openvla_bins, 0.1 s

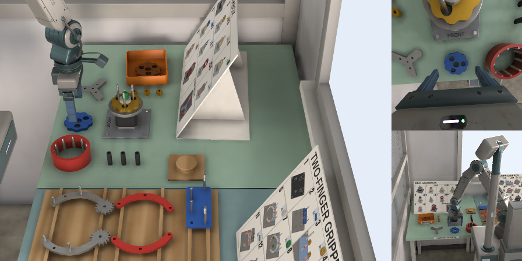R -316 -66 1713, 1 76 65, 0 65 -76, 90. Base. Camera 1104, 0 -77 -64

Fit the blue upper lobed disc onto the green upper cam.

128 128 128 128 128 128 210 128 128 128
